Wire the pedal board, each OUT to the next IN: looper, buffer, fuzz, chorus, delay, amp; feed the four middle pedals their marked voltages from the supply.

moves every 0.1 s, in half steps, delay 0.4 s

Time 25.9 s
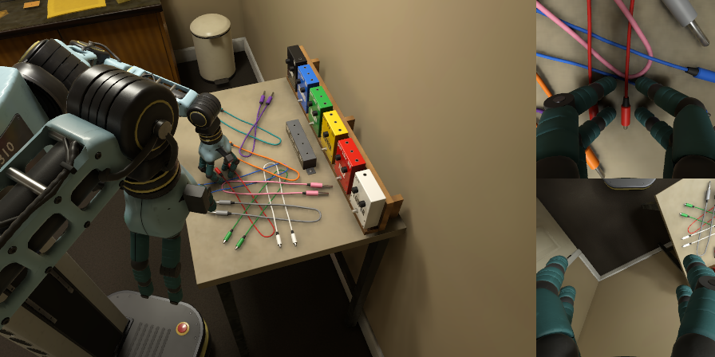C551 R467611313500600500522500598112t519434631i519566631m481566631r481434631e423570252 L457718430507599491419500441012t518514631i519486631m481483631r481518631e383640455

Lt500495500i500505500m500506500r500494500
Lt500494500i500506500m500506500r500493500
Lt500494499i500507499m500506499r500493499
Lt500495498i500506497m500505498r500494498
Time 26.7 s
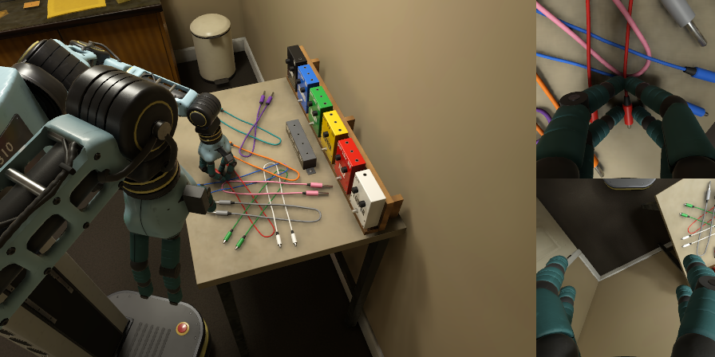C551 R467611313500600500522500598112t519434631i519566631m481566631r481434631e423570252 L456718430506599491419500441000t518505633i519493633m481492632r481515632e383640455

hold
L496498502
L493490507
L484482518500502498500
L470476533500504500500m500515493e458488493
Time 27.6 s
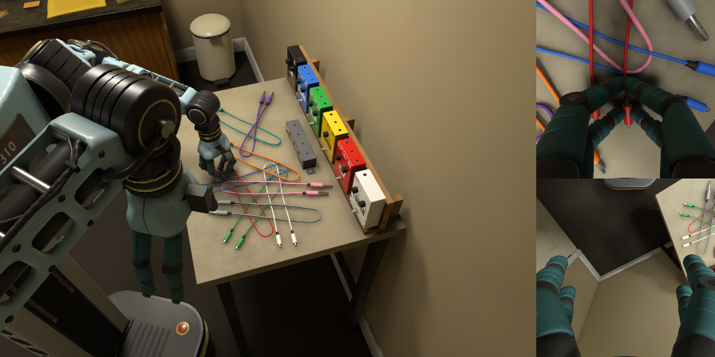C551 R467611314500600500522500598112t519434631i519566631m481566631r481434631e423570252 L455716432507599491419500441000t518504632i519493632m481493631r481513632e380639454

L418492620504520502500t500489494i500518491r500484493e443534433
L420494624506522503500e461536439
L422496624506522503500m500515493e480540447
L424498624506522503500e494528467
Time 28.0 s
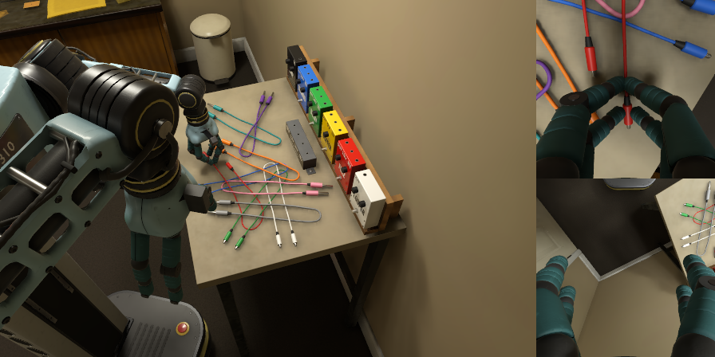C551 R467610313500600500522500598112t519434631i519566631m481566631r481434631e423570252 L444712446506599491415500447000t518504632i519493633m481493632r481513632e367642446

L427498627504518502500e503514490
L431500629504516502500e516510502
L437500632504508502500e524504517
L443500630504502502500
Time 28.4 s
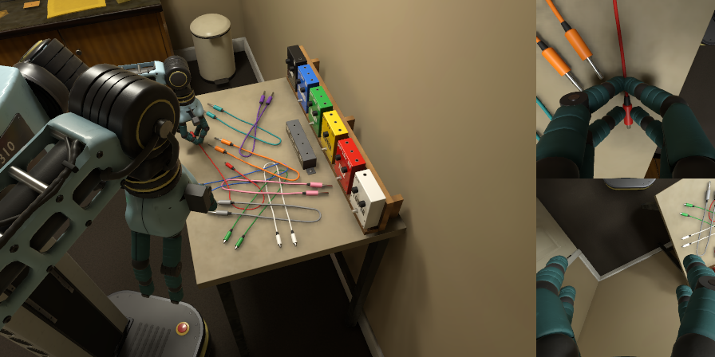C551 R467611314500600500522500598112t519434631i519566631m481566631r481434631e423570252 L432712466504600493409501458000t518504632i519493633m481493632r481513632e362647438

L450500625502492500500
L457498614502486500500
L467498595504486500500
L478498572504488500500t500496498i500508496m500507497r500492497
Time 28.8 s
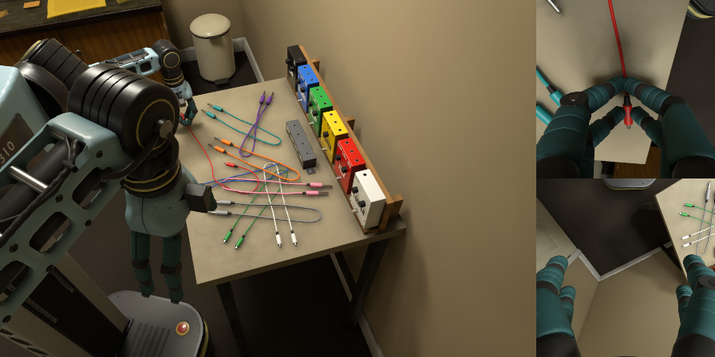C551 R467611314500600500522500598112t519434631i519566631m481566631r481434631e423570252 L422712487503600493407500463000t518504632i519493633m481493632r481513632e364648439

L487498543
L494498521502494500500i500507496
hold
Lt500496498
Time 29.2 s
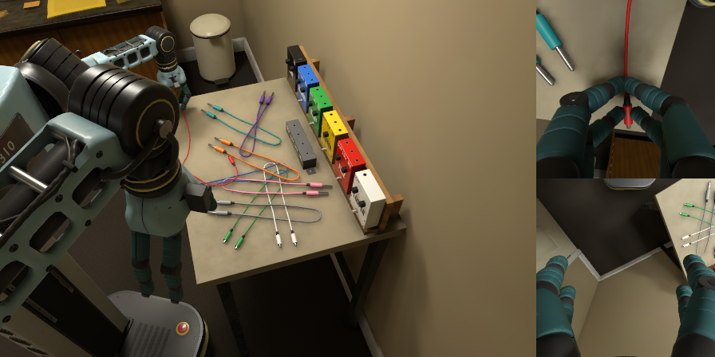C551 R467611314500600500522500598112t519434631i519566631m481566631r481434631e423570252 L416712503503600494410500457000t518504632i519493633m481493632r481513632e370646445

Li500507497
hold
Lt500497498
Li500506497
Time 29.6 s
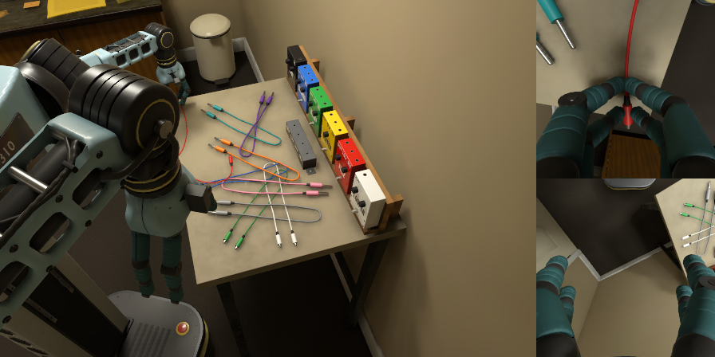C551 R467611313500600500522500598112t519434631i519566631m481566631r481434631e423570252 L416712506503600494411500455000t518505632i519493632m481492632r481513632e371645446

L500502498
L504516496
L509530493
L509532491t500497498
L509526493t500498498i500505497
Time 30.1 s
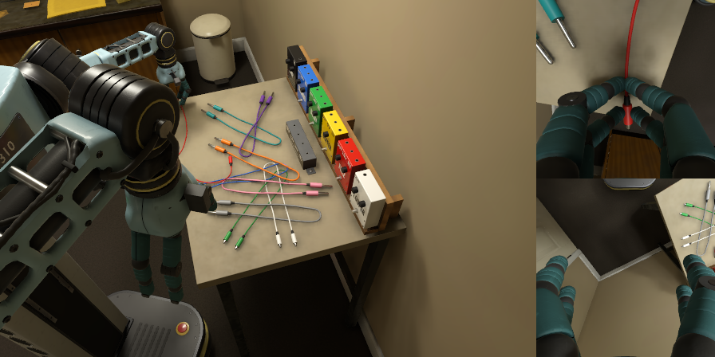C551 R467611314500600500522500598112t519434631i519566631m481566631r481434631e423570252 L416712506503600494411500455000t518505631i519493632m481492632r481513632e371645446

L505516494t500502499i500500498m500503498r500495498
Lt500510500i500491500m500496499r500501499
Lt500515500i500485500m500491499r500505499
Lt500513501i500487501m500491500
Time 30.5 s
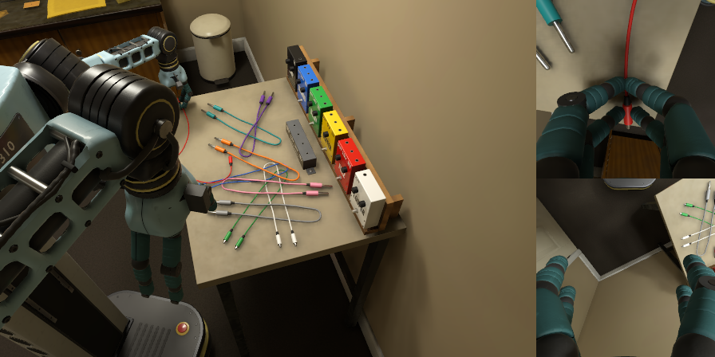C551 R467611314500600500522500598112t519434631i519566631m481566631r481434631e423570252 L417716505503600494411500455000t518506631i519493631m481492632r481513632e373647446

Lt500507500i500492500m500493500r500504500
L498496500t500501500i500498500
L498486500
L498470500t500499500i500501500
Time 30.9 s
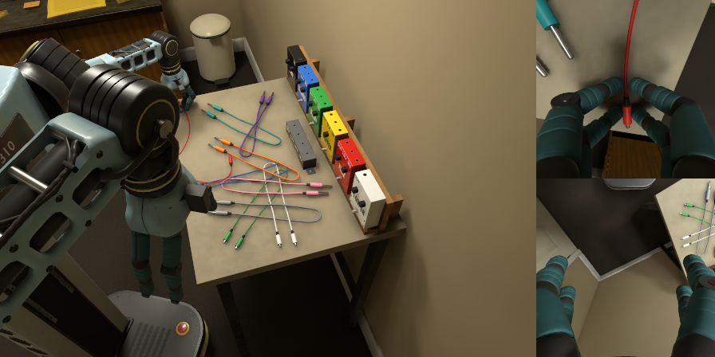C551 R467611314500600500522500598112t519434631i519566631m481566631r481434631e423570252 L418718504503600494411500455016t518517631i519484631m481487631r481515631e373647446

L498442498t500499500
L496420498i500501500
L498430498t500499500i500501500
L496456498
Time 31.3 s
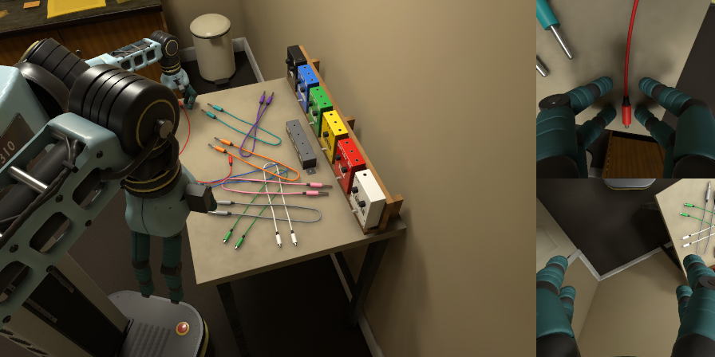C551 R467611314500600500522500598112t519434631i519566631m481566631r481434631e423570252 L418717505503600495411500455024t518520631i519480631m481482631r481518631e373647446

Lt500499500i500501500
L498492500
hold
hold
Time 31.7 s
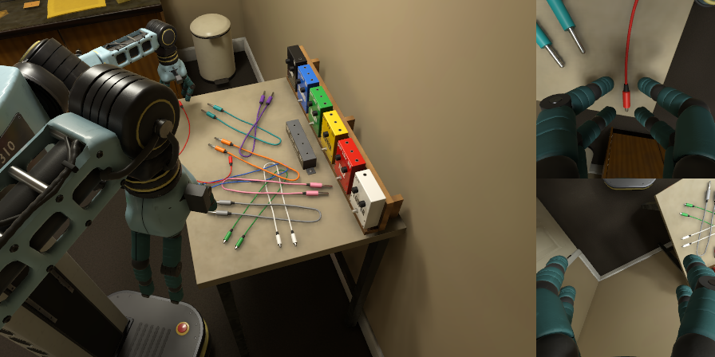C551 R467611313500600500522500598112t519434631i519566631m481566631r481434631e423570252 L418707504503600495411500455022t518519631i519481631m481482631r481518631e370644446

L517490478500512500500i500501500m500501500r500499500
L537480458500526500500t500496499i500507498m500508498r500493498
L557472436500538500500t500501500i500501500m500501500r500499500
L569466423500544500500t500495498i500508497m500509497r500492497
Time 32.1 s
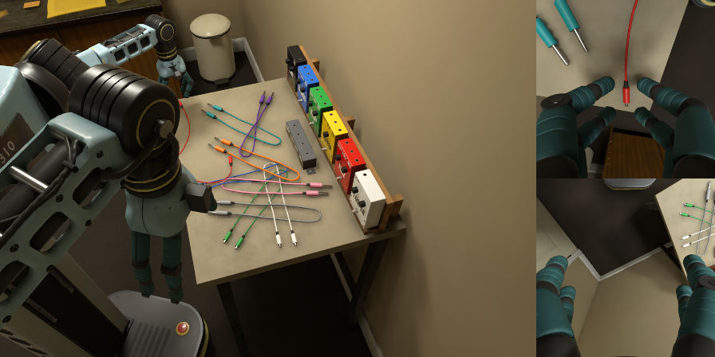C551 R467611314500600500522500598112t519434631i519566631m481566631r481434631e423570252 L418705505503600495411500455021t518519631i519481631m481482631r481518631e370644447

L576466416500548500500t500500501i500498501m500498501r500503501
L578468412500552498500m500497501r500503501
L580472410498552498500
L580474410498552498500
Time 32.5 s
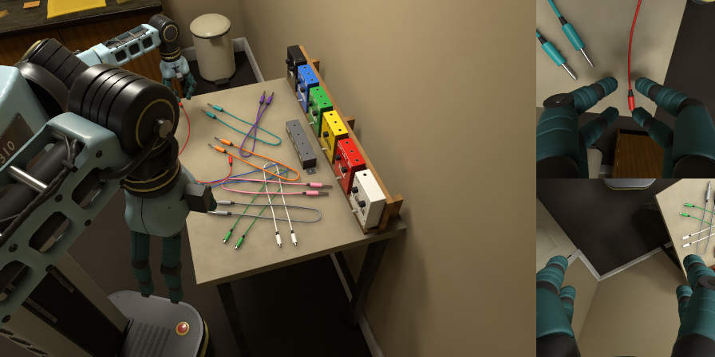C551 R467611314500600500522500598112t519434631i519566631m481566631r481434631e423570252 L424702498502600495406500467016t518517630i519485630m481485631r481515630e369644446

L582476411498552500500m500499500
L582478413498552500500
L582482413500552500500
L582484413500552500500
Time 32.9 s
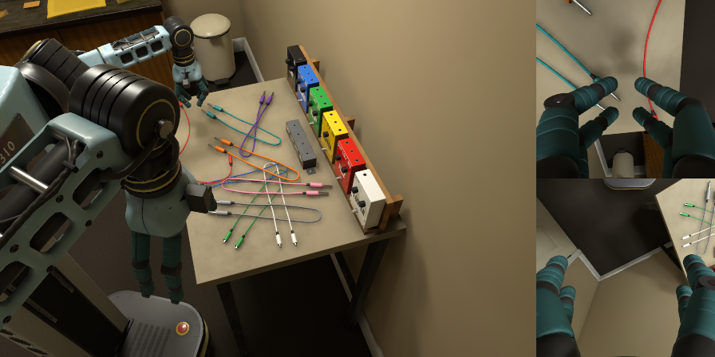C551 R467611314500600500522500598112t519434631i519566631m481566631r481434631e423570252 L436698485500600495400500494017t518517631i519484631m481484631r481516631e372644448

L582486413500552498500
L584488413498552498500e569482530
L584492415498552498500
L584494415498552498500
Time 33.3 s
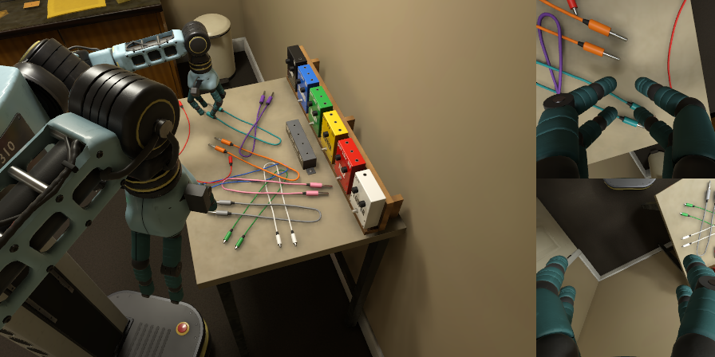C551 R467611314500600500522500598112t519434631i519566631m481566631r481434631e423570252 L450695471498600495402499522017t518517631i519483631m481483631r481517631e379643452

L584498415500552498500
L584500415500552498500
L586504417500552498500
L586506417498552498500
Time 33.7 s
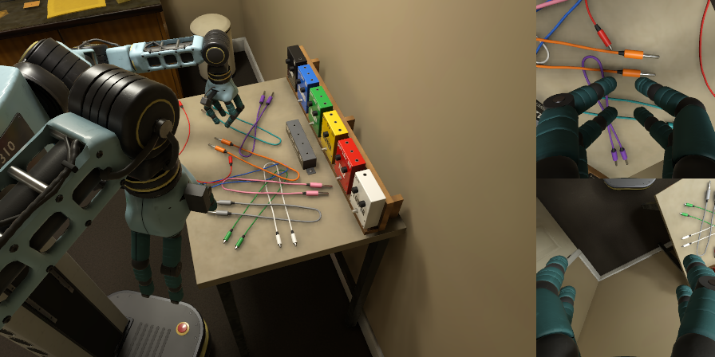C551 R467611314500600500522500598112t519434631i519566631m481566631r481434631e423570252 L463694458497600496413500549017t518517631i519483631m481483631r481517631e390640456

L585508421498552498500
L583512423500550498500e603500477
L585516427500550498500e595530456
L587518425500552498500
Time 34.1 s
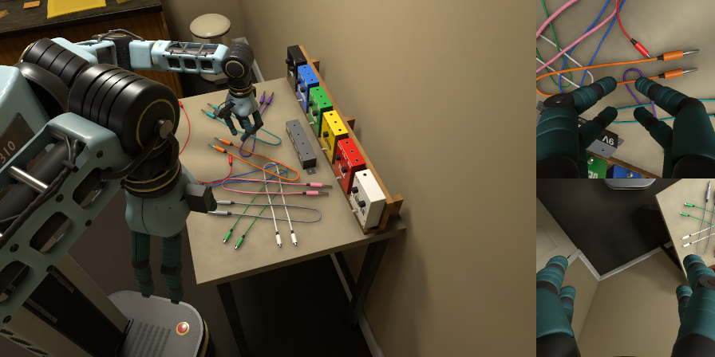C551 R467611314500600500522500598112t519434631i519566631m481566631r481434631e423570252 L477694444496600497430499572017t518517631i519483631m481483631r481517631e406635459

L589522421500552496500
L590526417500554496500
L588530417500554496500
L585534421500552496500
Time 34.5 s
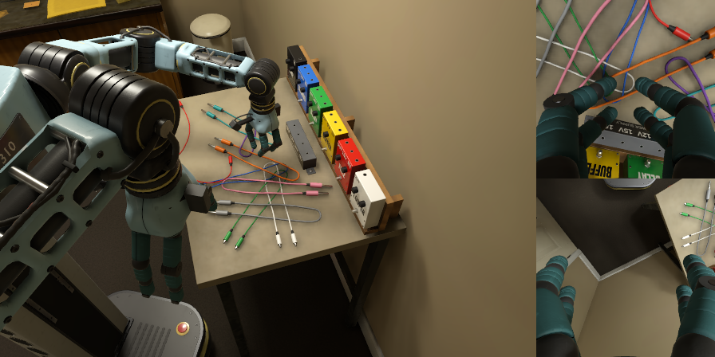C551 R467611314500600500522500598112t519434631i519566631m481566631r481434631e423570252 L490697433495600498452499588017t518517631i519483631m481483631r481517631e422637454

L576532430500546496500
L561530442500538496500
L540520462500526498500
L521510478
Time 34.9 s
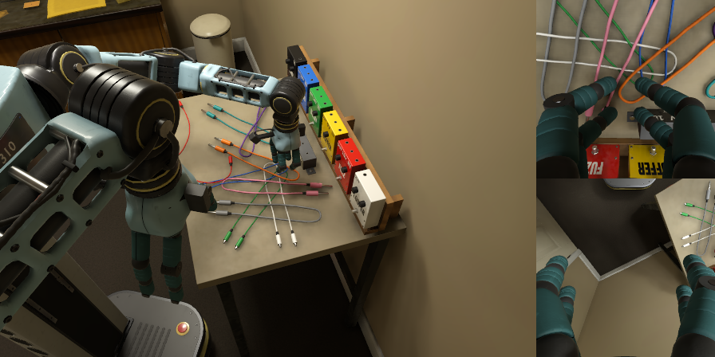C551 R467611314500600500522500598112t519434631i519566631m481566631r481434631e423570252 L505702421495600499479500598017t518517631i519483631m481483631r481517631e435644442

L507502491
hold
hold
hold
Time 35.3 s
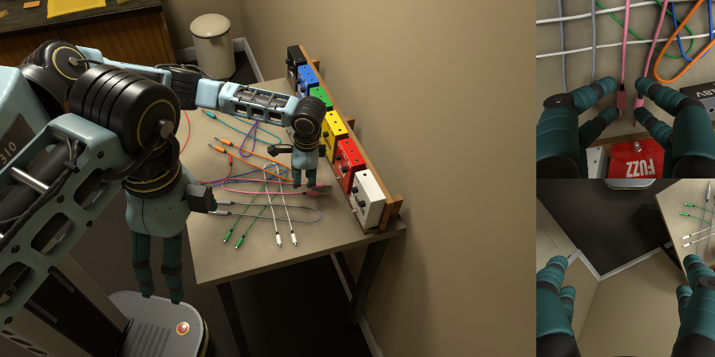C551 R467611313500600500522500598112t519434631i519566631m481566631r481434631e423570252 L514707413495600500499500600017t518517631i519483631m481483631r481517631e443645433

L500518498501500508500
L502536496500500516500
L504546496502500522500
L503546494501500524500
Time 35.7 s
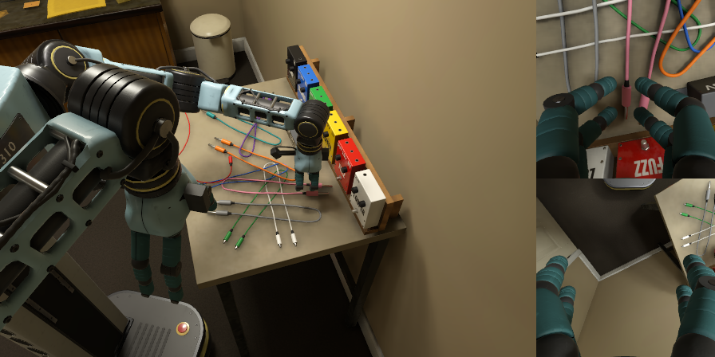C551 R467611314500600500522500598112t519434631i519566631m481566631r481434631e423570252 L515707412496600500500500600017t518517631i519483631m481483631r481517631e443645432

L501536494502500518500
L497526494501500510500
L495514489
L496506483
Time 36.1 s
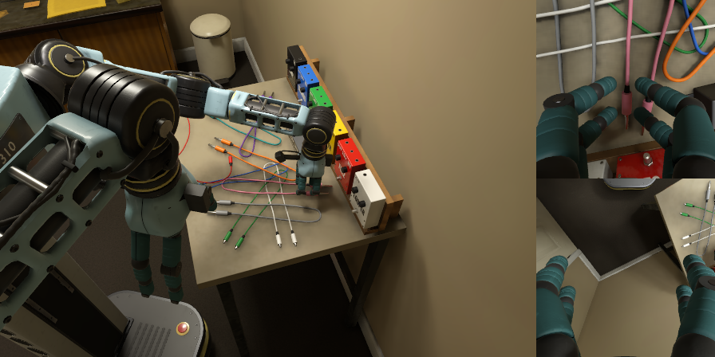C551 R467611314500600500522500598112t519434631i519566631m481566631r481434631e423570252 L515713412485599500500500600017t518517631i519483631m481483631r481517631e449645424

L497502473
L498500468
L497498470
L496494479
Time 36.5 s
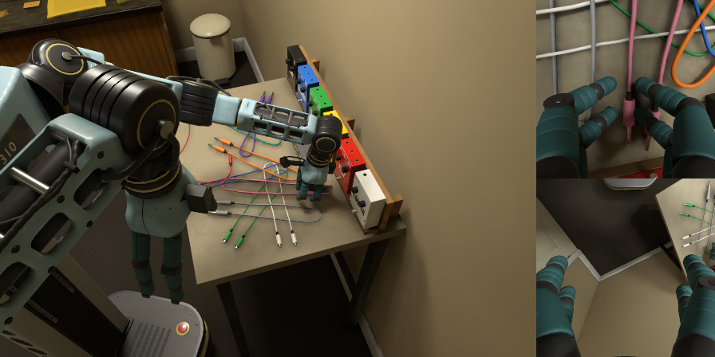C551 R467611314500600500522500598112t519434631i519566631m481566631r481434631e423570252 L515717410481598500500500600017t518517631i519483631m481483631r481517631e452644419

L497486492
L496478502
L495464511499500490500
L494454517500500478500
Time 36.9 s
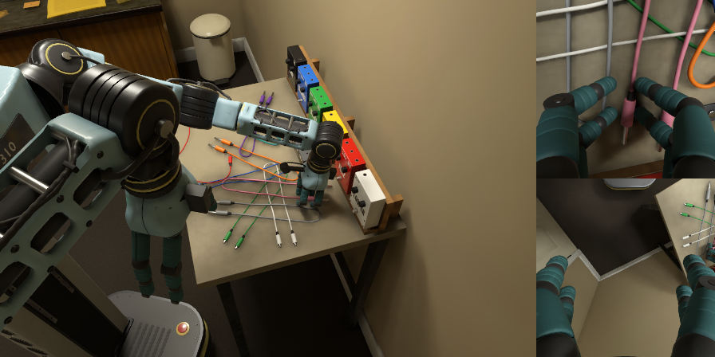C551 R467611313500600500522500598112t519434631i519566631m481566631r481434631e423570252 L515717406481598500500500600017t518517631i519483631m481483631r481517631e452645418

L492452515499500474500
L493456511499500476500
L493470505500500484500
hold
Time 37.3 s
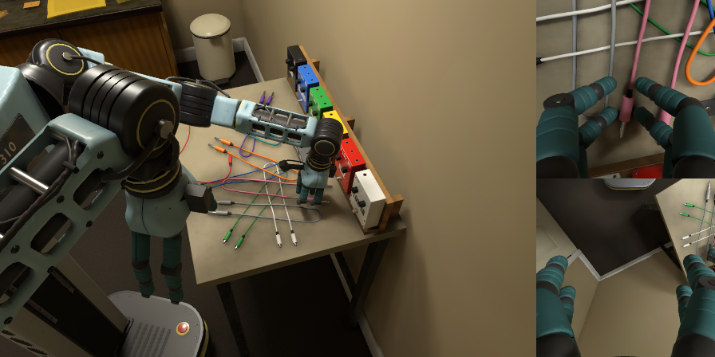C551 R467611313500600500522500598112t519434631i519566631m481566631r481434631e423570252 L515713407485599500500500600017t518517631i519483631m481483631r481517631e449645423

hold
hold
hold
hold
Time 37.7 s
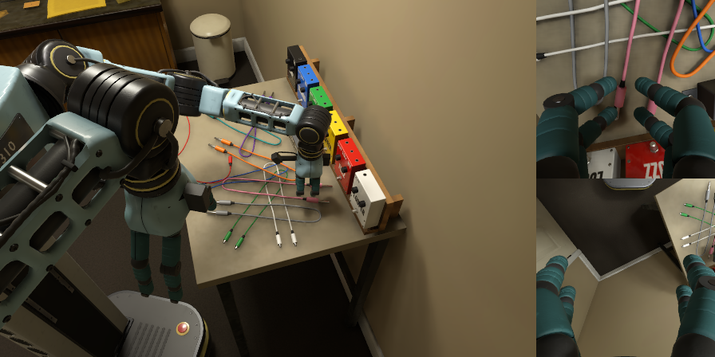C551 R467611314500600500522500598112t519434631i519566631m481566631r481434631e423570252 L515707409496600500500500600017t518517631i519483631m481483631r481517631e444646431

L494506497500510500500
L494516495500518500500
L493530493500524500500
L493538493500526500500
L495542493500520500500
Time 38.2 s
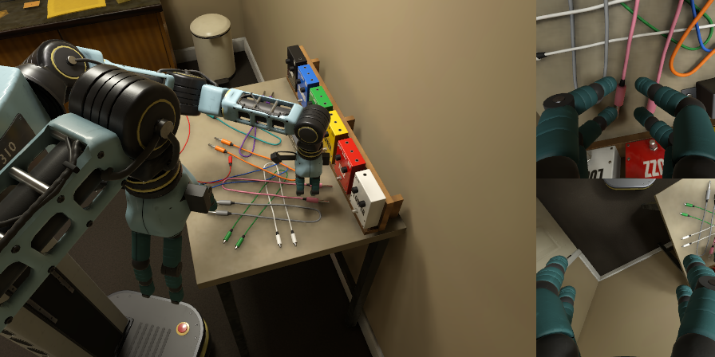C551 R467611314500600500522500598112t519434631i519566631m481566631r481434631e423570252 L515707409496600500500500600017t518517631i519483631m481483631r481517631e444646431

L496540496
L496534498500506500500
L496526498
hold
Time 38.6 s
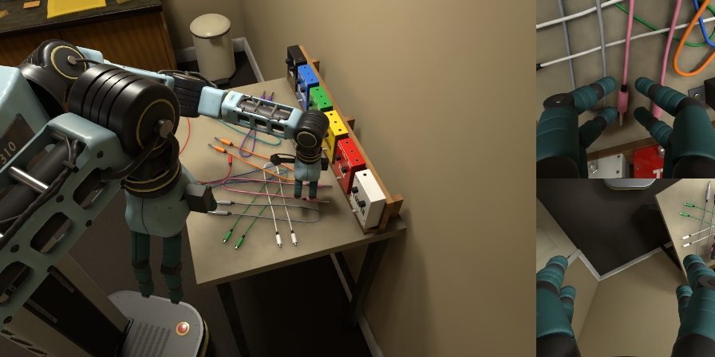C551 R467611314500600500522500598112t519434631i519566631m481566631r481434631e423570252 L514712408496600501513500599017t518517631i519483631m481483631r481517631e444647430

L498506500
hold
Lt500495500i500505500m500505500r500495500
hold
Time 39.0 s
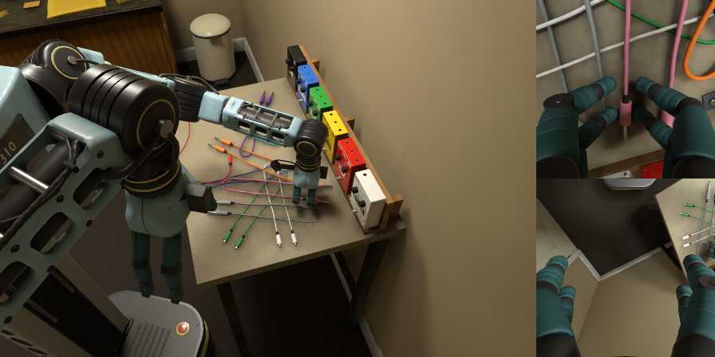C551 R467611314500600500522500598112t519434631i519566631m481566631r481434631e423570252 L514718408496600501516500599017t518517631i519483631m481483631r481517631e444648428

Lt500495500i500505500m500505500r500495500
Lt500495500i500505500m500505500r500495500
Lt500495500i500505500m500500499r500500499
Lt500495500i500505500r500500499
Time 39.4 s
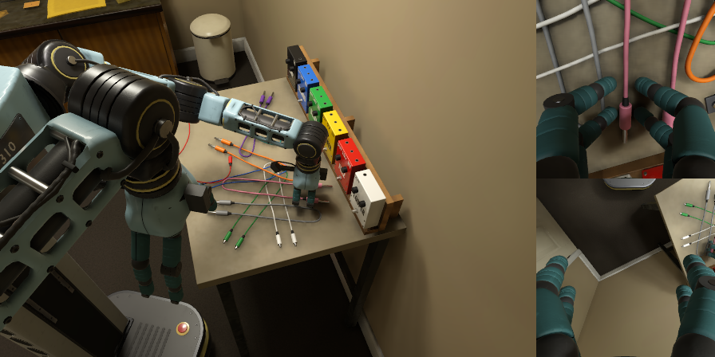C551 R467611313500600500522500598112t519434631i519566631m481566631r481434631e423570252 L514718408496600501517500599013t518515631i519485631m481485631r481515631e444648428

Lt500494500i500505500
Lt500494500i500506500
Lt500493499i500507499
Lt500494497i500507497m500504499r500496499
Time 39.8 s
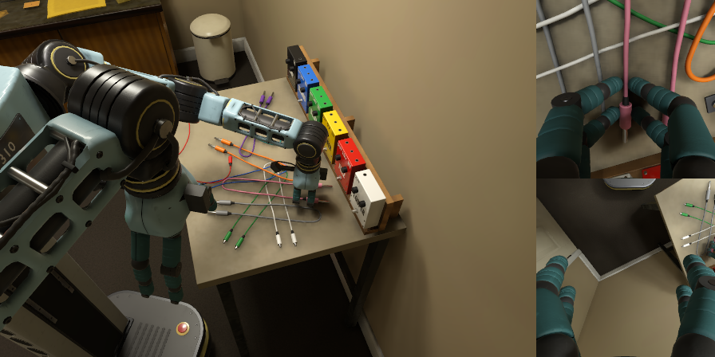C551 R467611313500600500522500598112t519434631i519566631m481566631r481434631e423570252 L514718408496600501516500599002t518509631i519490631m481486631r481514631e444648428

Lt500490495i500514494m500510497r500489497
Lt500486493i500520490m500516494r500484494
Lt500484492i500521489m500517493r500484493
Lm500516493
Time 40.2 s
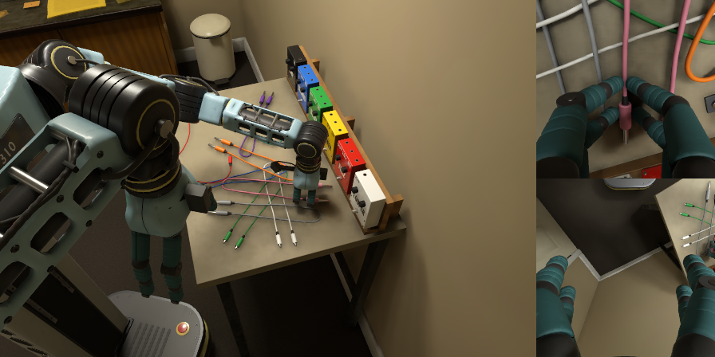C551 R467611314500600500522500598112t519434631i519566631m481566631r481434631e423570252 L514718408496600501516500599001t518507633i519490633m481486631r481514631e444648428

hold
hold
L496486498500492500500t500482490i500525486m500520490r500480490
L496472496500484502500t500481490i500526485m500521490r500479490
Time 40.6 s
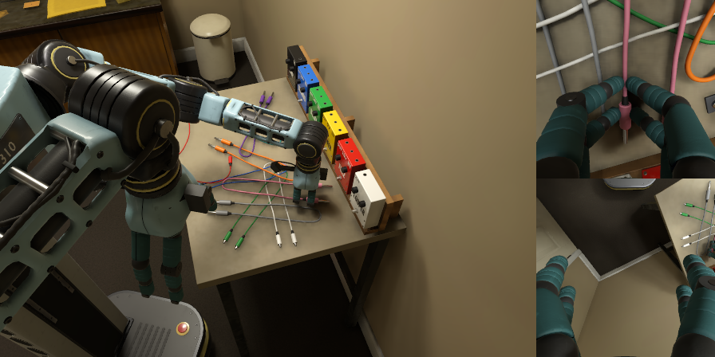C551 R467611314500600500522500598112t519434631i519566631m481566631r481434631e423570252 L514718408496600501516500599000t518507633i519491633m481488630r481512631e444648428

L499468494500468504500i500527485
L499470492499456508500
L499472490499446508500
L501472490499442510500
L501472490499440510500r500479489
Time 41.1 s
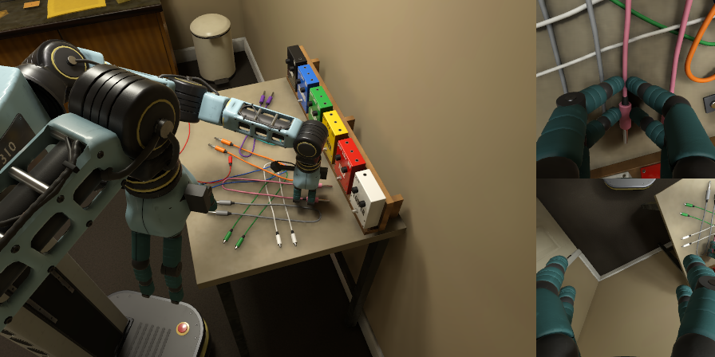C551 R467611314500600500522500598112t519434631i519566631m481566631r481434631e423570252 L514716407495600500511500599000t518507633i519491633m481488630r481511630e444648428

L501470490497440510500
L503470490497440510500
L503470490497440510500
L505470491495440509500
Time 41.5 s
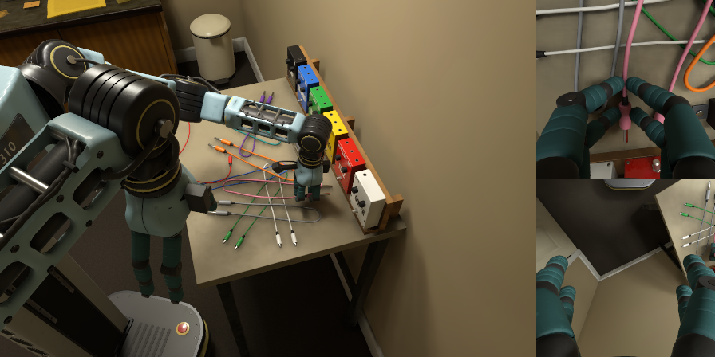C551 R467611313500600500522500598112t519434631i519566631m481566631r481434631e423570252 L514712406491600498483501599000t518507633i519491633m481488630r481511630e446647426

L505470492493440509500
L505470494493440509500
L505470494493440509500
L507468493491440507500
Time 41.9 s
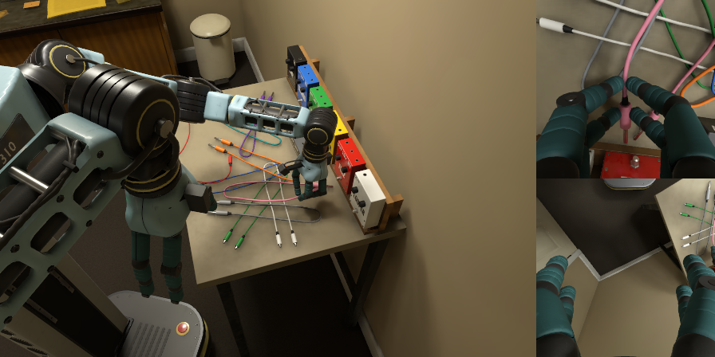C551 R467611314500600500522500598112t519434631i519566631m481566631r481434631e423570252 L515707405487599492452500588000t518507633i519491633m481488630r481511630e447647424

L507468493491440507500
L509468495489442507500
L508468497487442507500
L508468497487442505500
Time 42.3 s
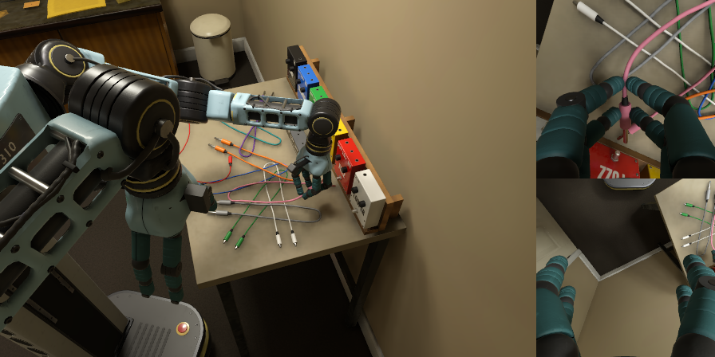C551 R467611314500600500522500598112t519434631i519566631m481566631r481434631e423570252 L516703404486598484426500567000t518508633i519491633m481488630r481511630e448646424

L508468499487440505500
L508468499486440502500m500522489
L508466501484440502500
L508466501484442500500
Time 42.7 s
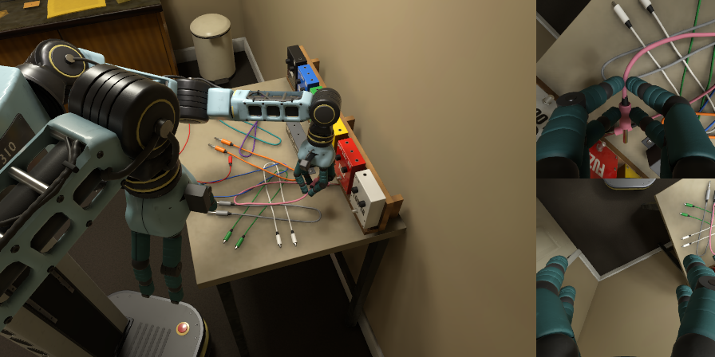C551 R467611313500600500522500598112t519434631i519566631m481566631r481434631e423570252 L518698403489596474408501540000t518507633i519491633m481488631r481511630e447647424

L510464501482442500500
L508464501482442498500
L510464501480442498500
L510462501480442496500
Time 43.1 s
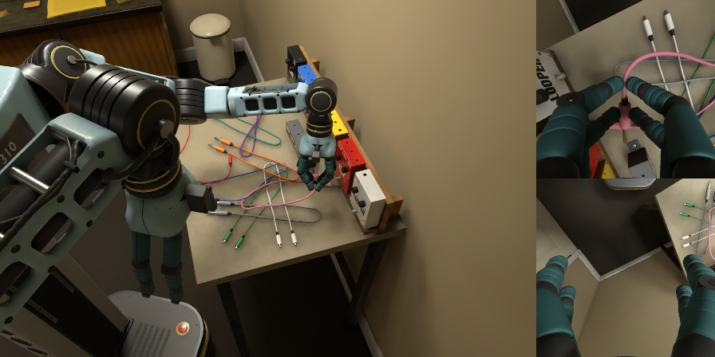C551 R467611314500600500522500598112t519434631i519566631m481566631r481434631e423570252 L520693403498594465400501508000t518507633i519491633m481488631r481511630e444649426

L510462501479442494500e467522508
L510462501479444490500
L510462503477444487500
L512460503477446485500
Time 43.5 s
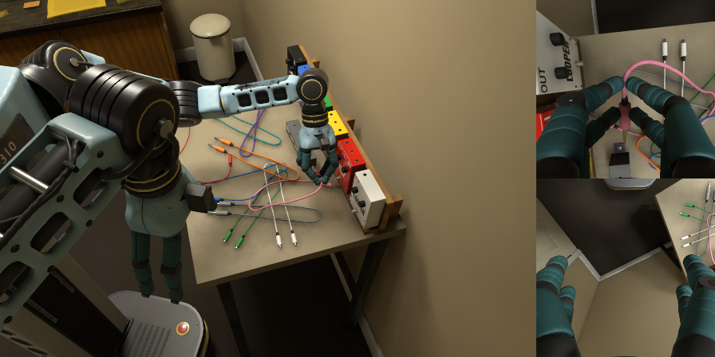C551 R467611314500600500522500598112t519434631i519566631m481566631r481434631e423570252 L523688403511590457403501476000t518507633i519491633m481488631r481511630e440652427

L512460501476446483500
L514458500476448479500
L516458500477448475500
L518460500477450473500
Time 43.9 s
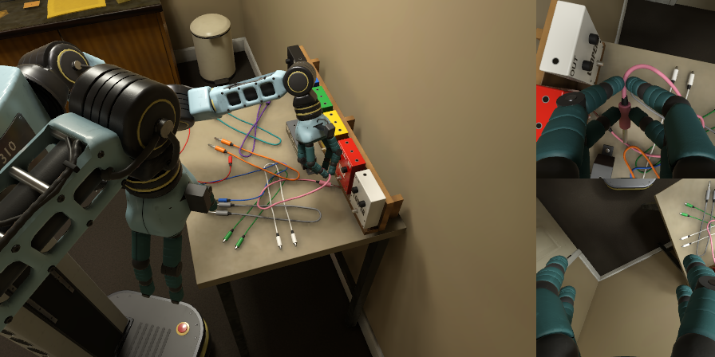C551 R467611314500600500522500598112t519434631i519566631m481566631r481434631e423570252 L525682403530583453415501447000t518507633i519491633m481488631r481511630e434656428

L518460500477452469500
L522462498478454465500
L525464497478456463500
L529470495480458460500
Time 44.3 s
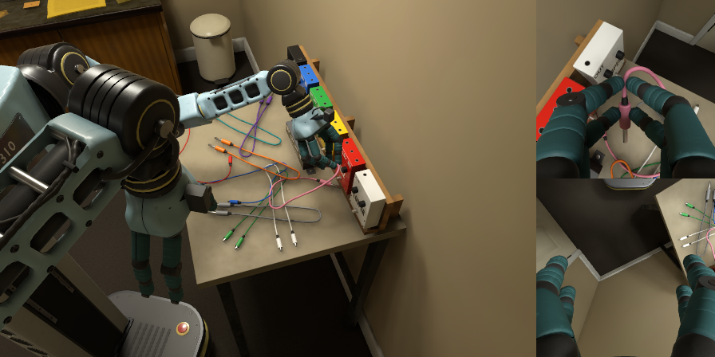C551 R467611313500600500522500598112t519434631i519566631m481566631r481434631e423570252 L528675403552573455434501425000t518507633i519491633m481488631r481511630e427662425

L531474493481460456500
L535482492483464452500
L537490492485466450500
L539498492488468448500
